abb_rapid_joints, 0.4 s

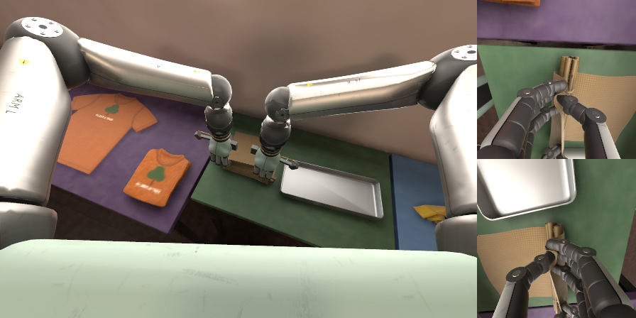R joints 93 24 -111 112 -70 -4 18, 437 -83 63, -1 1 -100, -93 37 1, 0, tips 0 -10 145, 23 -6 142, 0 7 147, -23 -5 145. L joints 98 17 -117 100 -65 4 -29, 485 67 61, -2 1 -100, 93 -36 -2, 0, tips 0 9 144, 23 7 141, 0 -8 147, -23 2 143. Torso joints 745. Base. Camera 125 1 657, 53 2 -85, 3 -100 0
T_ROB_R: MoveAbsJ [93.4,23.7,-110.6,111.7,-70.4,-4.0,18.4], vmax, fine, tool0;
T_ROB_R: g_MoveTo 0.0;
T_ROB_R: Set_thumb [0.0,-10.2,144.6];
T_ROB_R: Set_index [23.0,-5.9,141.9];
T_ROB_R: Set_middle [0.0,7.2,147.2];
T_ROB_R: Set_ring [-23.0,-4.9,144.6];
T_ROB_L: MoveAbsJ [98.1,17.0,-117.2,100.5,-64.7,4.1,-28.6], vmax, fine, tool0;
T_ROB_L: g_MoveTo 0.0;
T_ROB_L: Set_thumb [0.0,8.8,144.2];
T_ROB_L: Set_index [23.0,6.9,141.4];
T_ROB_L: Set_middle [0.0,-8.4,147.1];
T_ROB_L: Set_ring [-23.0,2.3,143.2];
Set_torso [745.3];
Set_base [0.0,0.0,0.0];

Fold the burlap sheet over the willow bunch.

T_ROB_R: MoveAbsJ [93.3,24.4,-111.0,108.7,-70.0,-3.3,14.9], vmax, fine, tool0;
T_ROB_R: Set_thumb [0.0,9.3,133.9];
T_ROB_R: Set_index [23.0,-5.8,142.0];
T_ROB_R: Set_middle [0.0,-6.5,141.6];
T_ROB_R: Set_ring [-23.0,-11.3,141.3];
T_ROB_L: MoveAbsJ [97.5,15.3,-117.3,96.1,-64.6,5.3,-30.8], vmax, fine, tool0;
T_ROB_L: g_MoveTo 0.3;
T_ROB_L: Set_thumb [0.0,-9.6,133.7];
T_ROB_L: Set_index [23.0,7.3,141.2];
T_ROB_L: Set_middle [0.0,6.7,140.8];
T_ROB_L: Set_ring [-23.0,5.5,141.2];
